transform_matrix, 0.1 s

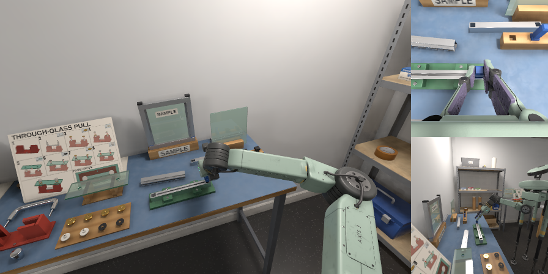R 790 -55 88, 62 -12 -78, -19 -98 0, 16. Base. Camera 251 178 616, 78 -35 -52, -45 -89 -8
matrix: 0.763 -0.190 0.617 0.790 -0.150 -0.982 -0.117 -0.055 0.629 -0.003 -0.778 0.088; gripper: 0.016
base: 0.000 0.000 0.000

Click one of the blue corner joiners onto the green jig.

matrix: 0.763 -0.190 0.618 0.790 -0.150 -0.982 -0.117 -0.055 0.629 -0.003 -0.778 0.082; gripper: 0.000
